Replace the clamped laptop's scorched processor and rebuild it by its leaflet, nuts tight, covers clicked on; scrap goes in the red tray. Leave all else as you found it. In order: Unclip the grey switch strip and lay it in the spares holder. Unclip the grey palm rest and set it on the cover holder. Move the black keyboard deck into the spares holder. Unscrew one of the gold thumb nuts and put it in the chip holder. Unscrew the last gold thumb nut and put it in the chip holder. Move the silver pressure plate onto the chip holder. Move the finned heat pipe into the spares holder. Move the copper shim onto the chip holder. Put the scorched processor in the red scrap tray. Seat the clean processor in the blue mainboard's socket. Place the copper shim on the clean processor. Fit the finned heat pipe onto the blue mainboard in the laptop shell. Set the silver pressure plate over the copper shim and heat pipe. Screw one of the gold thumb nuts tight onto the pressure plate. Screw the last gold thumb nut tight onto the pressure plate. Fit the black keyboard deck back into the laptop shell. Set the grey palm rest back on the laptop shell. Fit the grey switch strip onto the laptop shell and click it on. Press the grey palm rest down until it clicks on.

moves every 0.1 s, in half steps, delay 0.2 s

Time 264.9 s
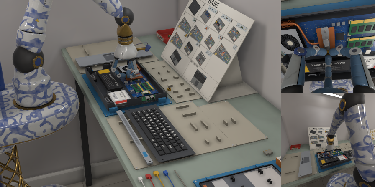C527 R474700677500600500460500408009t500487632i511506632m490507633e413586666

hold
Rt500507494i491496494m510490490
Rt500506495i493497496m508491492
Rt500505496i495498497m506493494
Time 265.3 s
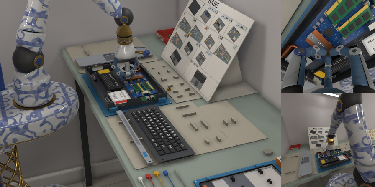C527 R474700677500600501420501440009t500487632i510506632m489507633e412587669

Rt500502499i498499499m502498498
R500498500499496502500t500499500i501500500m500501500
R500498500499484502500i501501500m499501500
R500500500500466500500t500498500i502501500m498502500
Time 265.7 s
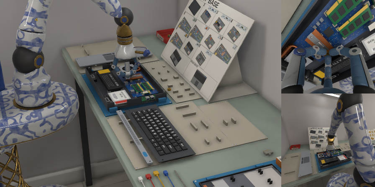C527 R474700677500600501420501440009t500487632i510506632m489506633e412587669

R500500500500432500500t500497500i503502500m498502500
R500500500500402500500t500497500i503502500m497502500
R500500500502388501500i503501500m497501500
R500500500502384501500i502501501
